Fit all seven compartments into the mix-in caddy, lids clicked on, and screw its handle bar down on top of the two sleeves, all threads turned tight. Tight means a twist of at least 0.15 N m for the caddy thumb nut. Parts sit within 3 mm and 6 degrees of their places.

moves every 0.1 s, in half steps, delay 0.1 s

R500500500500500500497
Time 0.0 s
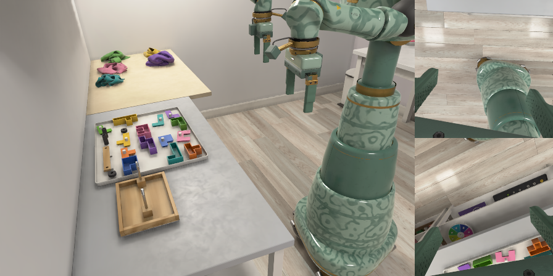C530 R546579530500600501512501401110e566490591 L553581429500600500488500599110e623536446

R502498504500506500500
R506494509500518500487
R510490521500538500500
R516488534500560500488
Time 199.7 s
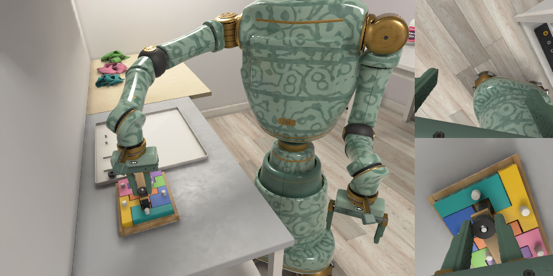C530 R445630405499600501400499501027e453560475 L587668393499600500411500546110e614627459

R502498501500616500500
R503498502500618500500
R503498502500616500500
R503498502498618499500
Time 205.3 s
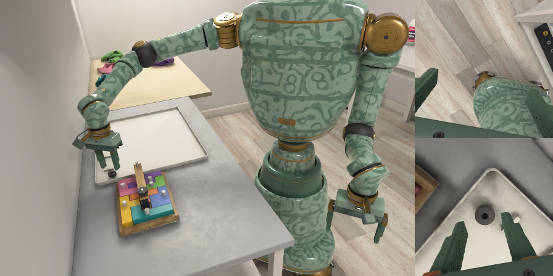C530 R406643456500600500405500530043e439564516 L588668393499600500411500546110e615627459

R497522501501500503500
R499526502
R501526503500500500500
R500518500
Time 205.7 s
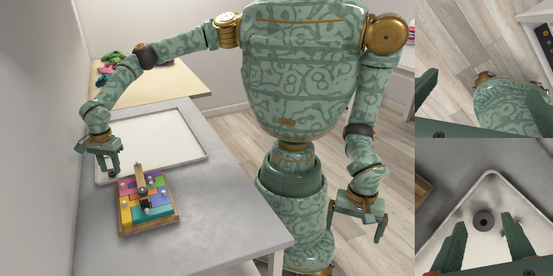C530 R406648456499600501405498530043e439566514 L588668393499600500411500546110e615627459

R500510500
R500504500
hold
hold
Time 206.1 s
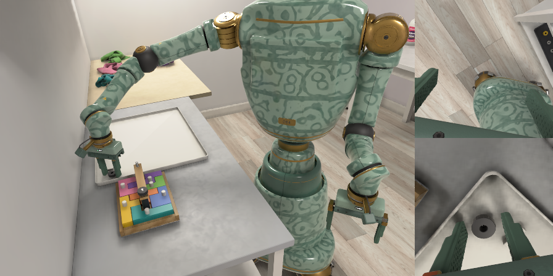C530 R406650456499600501405499530043e440567513 L588668393499600500411500546110e615627459

R502498501500500500460
R502498501500500500460
R500498500500500500473
hold
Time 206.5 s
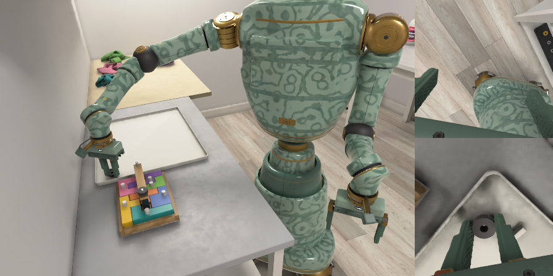C530 R406650456499600501405499530027e440567513 L588668393499600500411500546110e615627459

hold
hold
R502472501
R502446501500498500500
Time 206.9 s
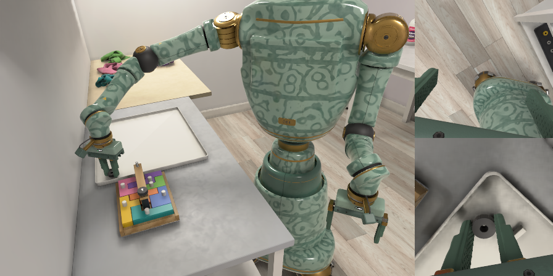C530 R406650456499600501405499530027e440567513 L588668393499600500411500546110e615627459

R506432499500488500500
R513434494500472500500
R522440488500452500500
R530450484503434499500
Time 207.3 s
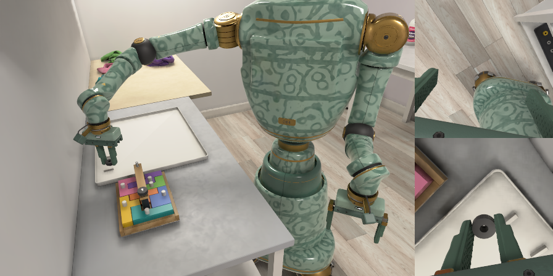C530 R407636455498600500401498516027e438561517 L588668393499600500411499546110e615627459

R534456481503422499500
R538462479501418498500
R538464479501416498500
R538468479500414500500
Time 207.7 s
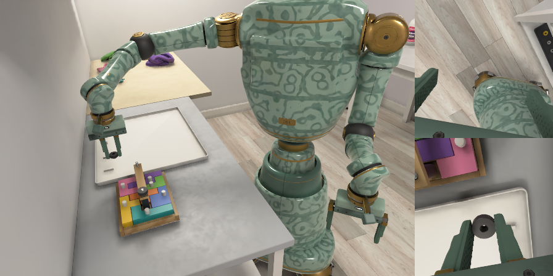C530 R415628451499600501408499460027e438557517 L588668393499600500411500546110e615627459

R538470479500414500500
R539472480501414498500
R538474479501414498500
R539476478500414500500
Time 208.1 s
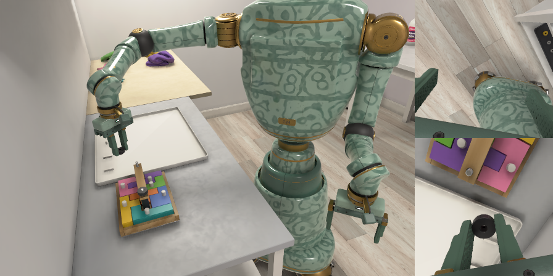C530 R423621446499600500450500413027e438553516 L588668393499600500411500546110e615627459

R539480478502414501500
R538486479503416499500
R534494481501422498500
R532504485500428500500
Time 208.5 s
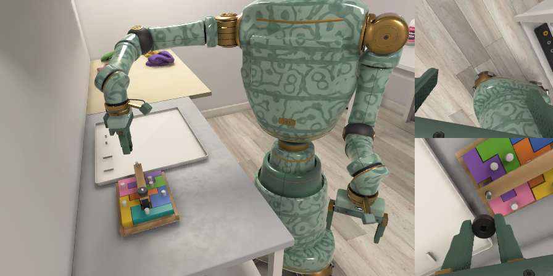C530 R431618442499600501510501401027e438551513 L588668393499600500411500546110e615627459

R522520488500448500500
R514530493500468500500
R508524496
R503508499500496500500
